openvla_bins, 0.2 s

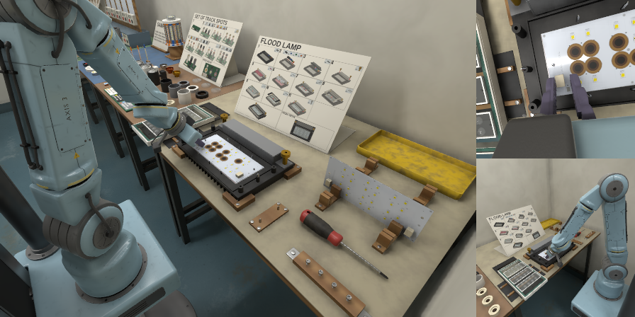R -131 -58 820, 48 41 78, 62 46 -63, 21. Base. Camera 499, -3 -79 -61

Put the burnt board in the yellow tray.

128 128 128 128 128 128 0 128 128 128
